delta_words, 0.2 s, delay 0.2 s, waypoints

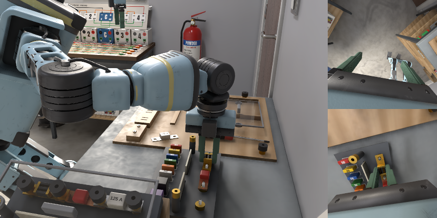R 109 409 666, 0 100 1, 98 0 -21, 19. L -209 209 1530, 0 100 0, 32 0 -95, 110. Base. Camera 1255, 0 39 92, 100 0 0

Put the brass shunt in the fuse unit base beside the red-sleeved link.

R right 0 cw 1 open 10 L right 0 B500500500
